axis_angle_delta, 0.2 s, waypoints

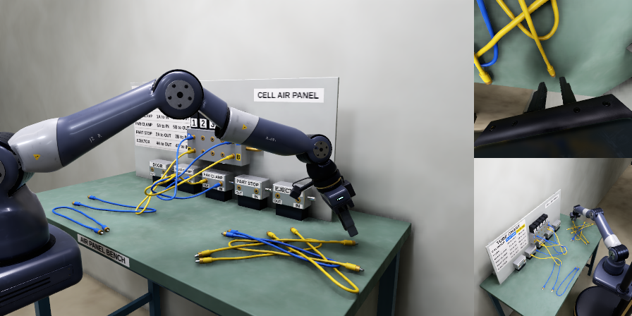R 656 -459 49, 29 -33 -90, 75 66 0, 28. Base. Camera -146 -756 390, 76 62 -20, 63 -77 -1

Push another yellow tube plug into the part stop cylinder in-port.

position: -0.1 0.7 -1.8; rotation: 0.69 0.68 0.25 5.4
base: 0.0 0.0 0.0
